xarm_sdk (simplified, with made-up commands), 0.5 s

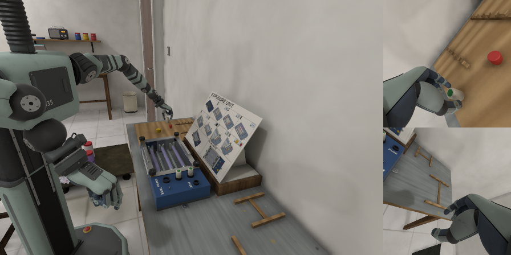R 439 -244 1013, 0 0 -100, 100 0 0, 23, tips 13 15 105, 13 64 106, 6 37 63, -8 34 55. L 299 718 842, 0 0 -100, -86 -51 0, 20, tips 13 -17 105, 13 -61 106, 6 -36 62, -8 -34 55. Base. Camera 684 -552 1376, -15 90 -42, 98 18 4
right.set_servo_cartesian([439.0, -244.3, 1012.8, 179.9, 0.1, 90.0])
right.set_gripper_position(241)
right.move_thumb(12.8, 14.9, 104.6)
right.move_index(12.9, 63.9, 105.6)
right.move_middle(5.5, 36.7, 62.6)
right.move_ring(-8.3, 33.7, 55.4)
left.set_servo_cartesian([298.5, 718.5, 842.1, 179.9, -0.2, -59.0])
left.set_gripper_position(206)
left.move_thumb(12.6, -16.7, 104.6)
left.move_index(12.9, -61.5, 105.7)
left.move_middle(5.6, -36.3, 61.8)
left.move_ring(-8.2, -33.7, 55.1)
base.move(0.0, 0.0, 0.0)

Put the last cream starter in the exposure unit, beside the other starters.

right.set_servo_cartesian([439.3, -244.7, 1012.6, 179.9, 0.1, 90.0])
right.set_gripper_position(244)
right.move_thumb(12.7, 14.9, 104.5)
right.move_index(12.9, 64.0, 105.5)
right.move_middle(5.7, 37.1, 62.1)
right.move_ring(-8.3, 33.6, 54.8)
left.set_servo_cartesian([299.0, 718.1, 841.0, 180.0, -0.2, -59.0])
left.set_gripper_position(120)
left.move_thumb(12.6, -21.7, 104.6)
left.move_index(13.0, -55.5, 105.7)
left.move_middle(5.6, -36.3, 61.9)
left.move_ring(-8.2, -33.5, 54.4)
